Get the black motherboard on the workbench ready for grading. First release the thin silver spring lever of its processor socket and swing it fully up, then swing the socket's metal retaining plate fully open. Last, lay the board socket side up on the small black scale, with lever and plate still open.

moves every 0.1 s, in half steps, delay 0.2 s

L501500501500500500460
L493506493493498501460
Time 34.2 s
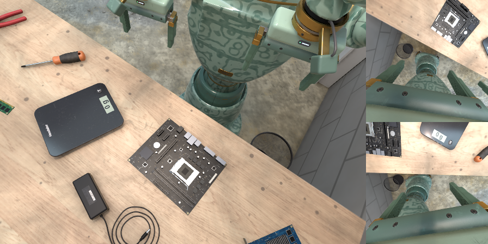C566 R490614356500600501406499535110e435584396 L557594315499600500406499534110e626560312

R501498501 L482518481484498504460
L467534465479496507460
L454548450476496507460
L446560438476496507460
L442566434476494507460
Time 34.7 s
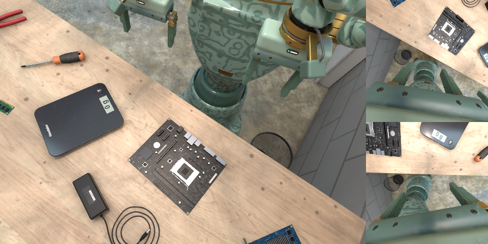C566 R490613356500600501406499535110e435584396 L553598311497599490405500533070e624562311

L441570432476494509479
L439572434476496509500
L441576435474496508500
L442578437474496508500
L445582439474496508500
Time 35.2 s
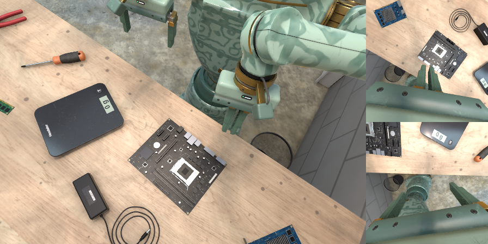C566 R490613356500600501406499535110e435584396 L536618292492594467404501528008e614570306

Re501500499 L449586441474496508500e455560485
L454588450474496508500
L463588458476496509500
L475578471476494509500
L486562486476494507500
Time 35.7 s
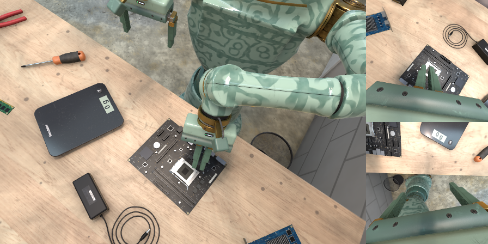C566 R490614356500600501406499535110e435584396 L523641276488584447403501523008e601584302

L493538496480498505500
L499516499
hold
hold
hold
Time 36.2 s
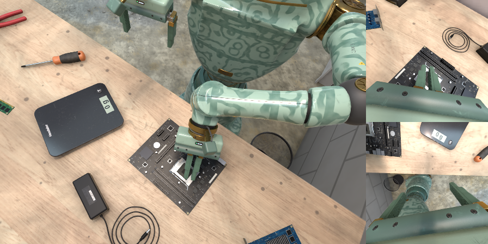C566 R490613356500600501406499535110e435584396 L520652273486574434402500520008e596592301

hold
hold
L501498501
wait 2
L500498500
L497502486
L496508470
L496518465
L496524467499498501500
L496526482e490512501
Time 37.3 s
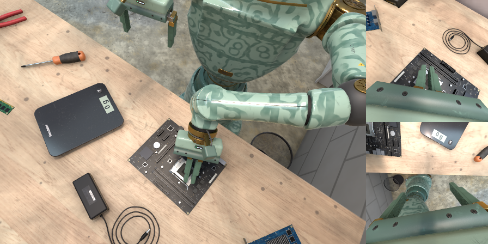C566 R490613356500600501406499535110e435584396 L520653271486574434402500520008e596593301

L499524493e491502503
L500516500e496502501
L501508501e499498501
L501504501e499496501
Le499498501
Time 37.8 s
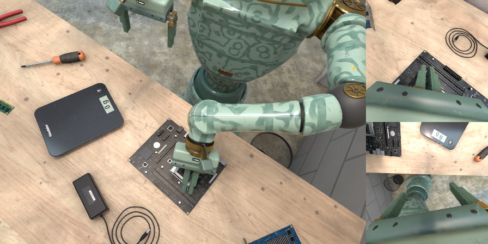C566 R490614356500600501406499535110e435584396 L519660265487574434402500520008e594596301

hold
hold
hold
L500502500500500500497
hold
L500502500501500499497
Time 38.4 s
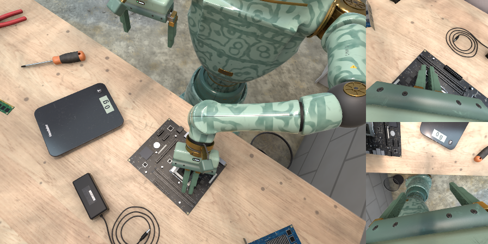C566 R490614356500600501406499535110e435584396 L519660265486574434402499520008e594595301

hold
R500500500
hold
L501502501500500500504
hold
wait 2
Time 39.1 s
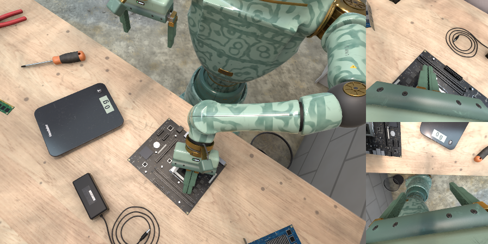C566 R490614356500600501406499535110e435584396 L519660265486574434402500520001e594595301

hold
hold
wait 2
L508502509
L518502519
L528502526
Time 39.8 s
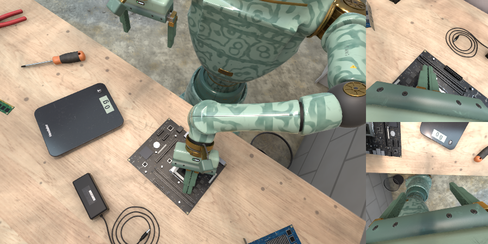C566 R490614356500600501406499535110e435584396 L519660265486574434402500520001e594595301

L533502532
L531502529
L525502523
L515502513
hold
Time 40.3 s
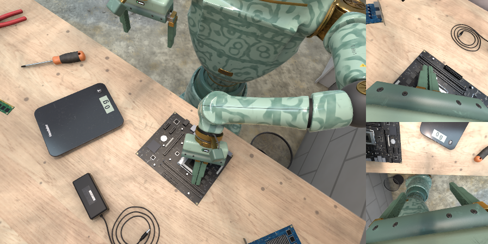C566 R490614356500600501406499535110e435584396 L525660272486573433402499520001e599592300

hold
hold
L501504501518500496500
L501506501534500492500
L501508501540502492500
L501508501540502492500
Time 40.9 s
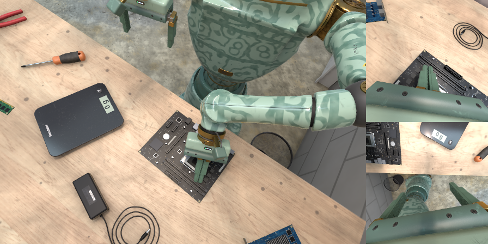C566 R490614356500600501406499535110e435584396 L526660273487574434402500519001e600592300

L501508501540500492500
L501508501538500491500
L501510501537500487500
L501510501536498480500
L503510500532496475500
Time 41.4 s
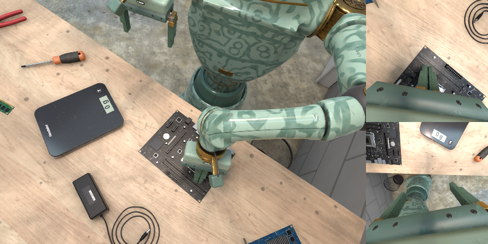C566 R490614356500600501406499535110e435584396 L527660273492593465402499519001e601594299

L503510500527498471500
L503510500516498465500
L503508500505498465500
L500508500500500477500
hold
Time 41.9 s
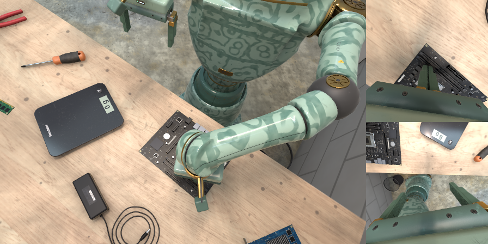C566 R490614357500600501406499535110e435584396 L527660273512599493403513519001e583596306

hold
hold
L500510500
hold
hold
L499496501494502503509
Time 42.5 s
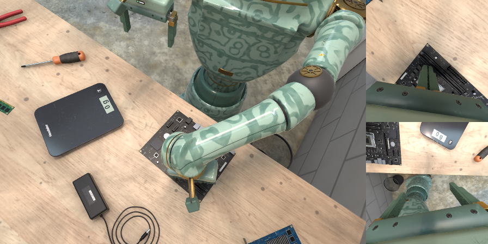C566 R490614357500600501406499535110e435584396 L527660273525597494405526518001e576597310

L497480503489502508500
L493464507478506515500
L488454511474512519500
L483456517473518521500
L478460518476520518500e543472490
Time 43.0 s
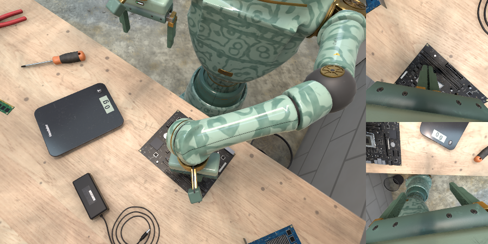C566 R490614356500600501406499535110e435584396 L526655274517597482404520519002e582592307

L474466519478524515509
L471472522480528514500
L467480526484532512500
L465488528489534508500
L465498528491536505500
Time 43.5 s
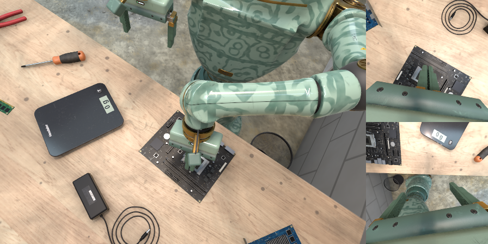C566 R490614356500600501406499535110e435584396 L519646279495592460408511537002e592584305

L468508528497530503511
L475512524507510502500
L483508517514490503500
L486504514518480505500
L486504514520476506500
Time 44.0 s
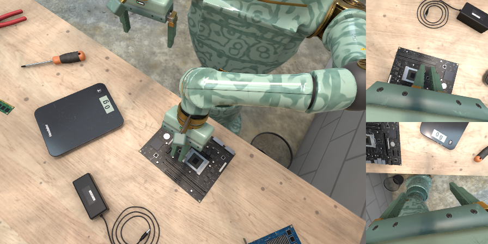C566 R490614356500600501406499535110e435584396 L511646286483590460417509555013e591584305

L487504515520476506500
L487504515517480506500
L490502510510488502500
hold
hold
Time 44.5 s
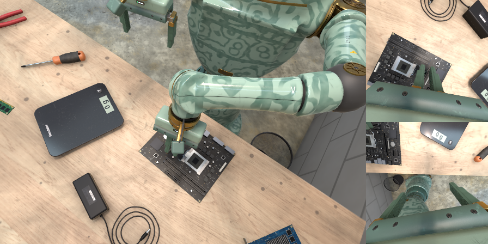C566 R490614356500600501406499535110e435584396 L507647289485595473408497538013e587588306

hold
L503492500500484500500
L503486500500468500538
L503478500500462500500
L507476499500462500500
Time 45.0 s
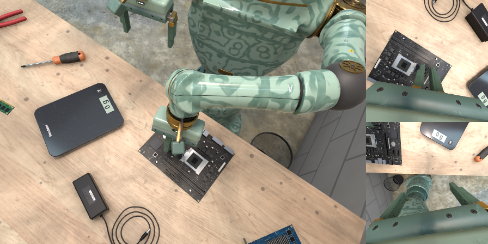C566 R490614356500600501406499535110e435584396 L507646289488595472405497530013e585587307

L517474498499460499500
L524476496499462499500
L533486496499462499500
L537498498500462500500
L537510501501462499500e513508490
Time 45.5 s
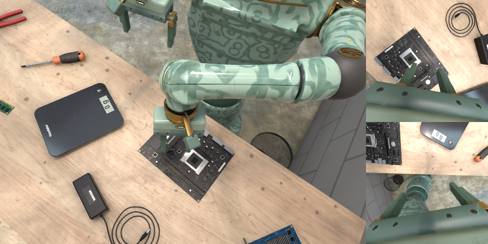C566 R490614356500600501406499535110e435584396 L511640289499595470400497494051e583583310

L532518502500462497500
L527526502500462497500
L524530502499462499500
L520532503499462499500
L514534503500462500500
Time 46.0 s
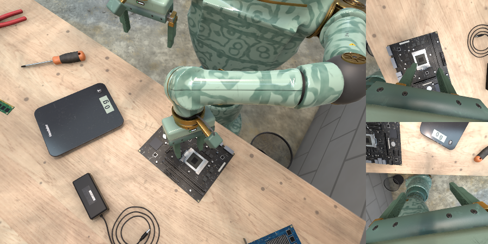C566 R490614356500600501406499535110e435584396 L519645289511595472409499460051e585584308

L508532503500462500500
L506528503500462497500
L503522503500462497500
L500518503500464500500
L500510503500478500500
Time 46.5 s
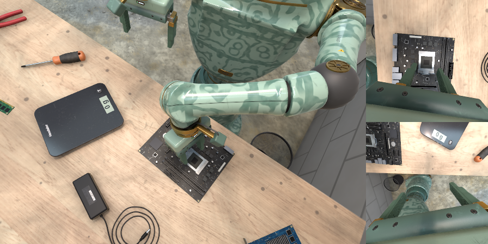C566 R490614356500600501406499535110e435584396 L522653289521595478429500430051e582589308

hold
hold
hold
hold
L500512497
L500526497499502501500
